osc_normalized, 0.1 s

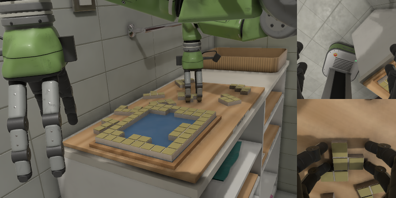R 378 -473 33, 0 0 -100, -7 100 0, 55, tips 18 -35 147, 18 36 147, -18 36 147, -18 -36 147. L 555 132 168, 0 0 -100, 30 -95 0, 126, tips 18 74 147, 18 -74 147, -18 -74 147, -18 74 147. Base. Camera 356 451 330, 18 -93 -31, -98 -16 -8

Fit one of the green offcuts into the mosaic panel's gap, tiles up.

[0.000, 0.000, 0.000, 0.000, 0.000, 0.000, 0.48, 0.000, 0.024, 0.000, 0.000, -0.022, 0.000, 0.000, -0.018, 0.000, 0.000, 0.019, 0.000, 0.000, 0.000, 0.000, 0.000, 0.000, 0.000, -1.00, 0.000, 0.000, 0.000, 0.000, 0.000, 0.000, 0.000, 0.000, 0.000, 0.000, 0.000, 0.000, 0.000, 0.000, 0.000]
